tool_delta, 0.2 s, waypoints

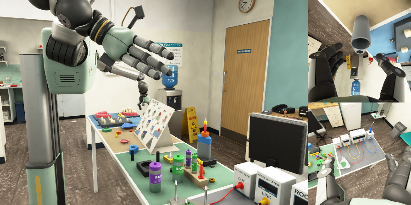R 15 18 516, 82 57 3, 11 -9 -99, 126, tips 0 -76 145, 23 102 129, 0 74 147, -23 102 129. L -67 375 1823, 10 87 49, -98 1 19, 84, tips 0 52 145, 23 -50 147, 0 -50 147, -23 -50 147. Base. Camera 525, 0 17 98, 100 0 0

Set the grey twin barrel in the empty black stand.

R500500500t500500500i500500500r500500500 L511499517500500500495t500495500i500503500m500502500r500502500 B500500500
